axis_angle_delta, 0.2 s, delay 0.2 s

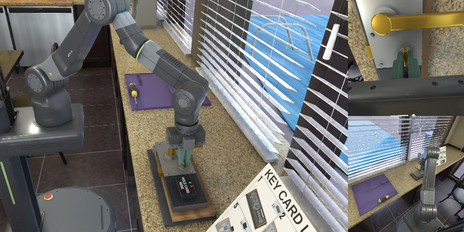R 492 -444 947, 1 -1 -100, 100 -1 1, 7. Base. Camera 261 -1140 1544, 23 83 -51, 97 -24 5

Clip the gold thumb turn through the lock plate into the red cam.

position: -0.1 0.2 -1.6; rotation: 0.68 0.73 -0.09 0.6; gripper: 0.0
base: 0.0 0.0 0.0
